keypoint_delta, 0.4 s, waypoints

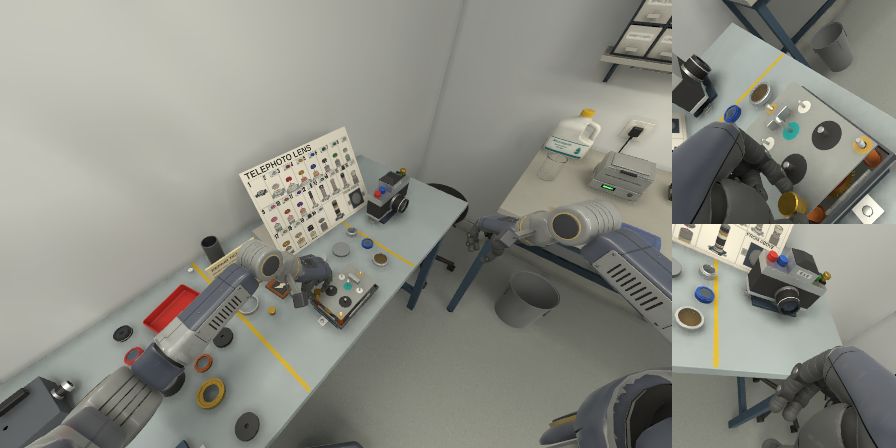R 344 509 410, 0 100 0, -28 0 96, 21, tips 14 29 124, 23 64 125, 7 65 125, -10 40 66, -21 39 60. L -48 629 375, 0 100 0, -81 0 -59, 10, tips 16 -29 125, 16 -63 125, 7 -44 71, -10 -41 65, -22 -40 57. Base. Camera 701, 0 71 71, 100 0 0

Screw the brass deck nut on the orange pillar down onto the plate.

R500500500t500500500i500500501m500500500r500500500l500501499 L500500500508500506492500494t496490498i502510498m500500499r500500499l500500500 B500499500
